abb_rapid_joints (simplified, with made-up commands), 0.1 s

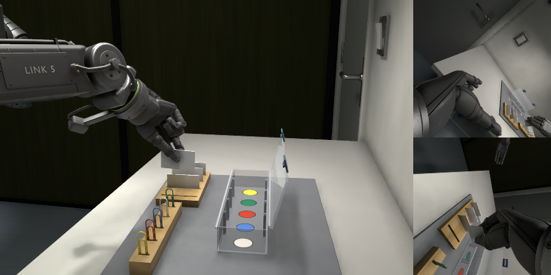R joints 83 55 -89 115 70 -40 -30, 537 -114 95, 57 -5 -82, 8 100 0, 0, tips 13 35 104, 20 47 105, 5 45 105, -8 34 50, -18 34 45. L joints -40 49 37 132 97 -38 68, 400 286 128, 34 -94 -8, -85 -34 41, 81, tips 13 10 103, 18 -89 104, 3 -89 105, -11 -90 102, -24 -88 86. Torso joints 685. Base. Camera 641 -791 302, -7 97 -25, 100 7 -1
T_ROB_R: MoveAbsJ [83.5,54.6,-89.2,115.4,69.6,-40.1,-29.6], v10, fine, tool0;
T_ROB_R: g_MoveTo 0.0;
T_ROB_R: Set_thumb [12.7,34.6,104.2];
T_ROB_R: Set_index [19.6,46.6,105.3];
T_ROB_R: Set_middle [5.2,45.5,105.3];
T_ROB_R: Set_ring [-7.9,34.4,50.1];
T_ROB_R: Set_little [-17.7,34.1,45.4];
T_ROB_L: MoveAbsJ [-40.3,48.5,37.2,131.9,97.1,-37.9,68.4], v10, fine, tool0;
T_ROB_L: g_MoveTo 80.6;
T_ROB_L: Set_thumb [12.6,10.3,103.3];
T_ROB_L: Set_index [17.8,-89.0,104.3];
T_ROB_L: Set_middle [3.3,-89.5,105.3];
T_ROB_L: Set_ring [-10.6,-90.1,102.1];
T_ROB_L: Set_little [-23.7,-87.9,85.8];
Set_torso [685.0];
Set_base [0.0,0.0,0.0];

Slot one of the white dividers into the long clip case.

T_ROB_R: MoveAbsJ [84.0,51.6,-89.0,108.9,76.6,-39.5,-36.6], v300, fine, tool0;
T_ROB_R: Set_thumb [13.7,41.1,101.9];
T_ROB_R: Set_index [19.4,43.7,104.3];
T_ROB_R: Set_middle [4.6,42.3,103.3];
T_ROB_R: Set_ring [-8.0,34.6,50.0];
T_ROB_R: Set_little [-17.4,34.1,45.4];
T_ROB_L: MoveAbsJ [-40.2,48.6,37.1,131.8,97.1,-37.9,68.4], v10, fine, tool0;
Set_base [0.1,0.2,0.0];
